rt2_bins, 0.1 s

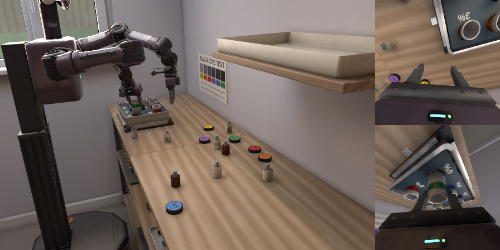R 392 106 136, 22 45 -87, -89 45 0, 47. L 576 11 155, 0 0 -100, 29 96 0, 68. Base. Camera 246 -1588 587, 23 91 -33, 96 -26 -6

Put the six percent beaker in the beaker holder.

0 128 128 128 128 128 128 152 129 125 128 128 128 128 97 128 128 128
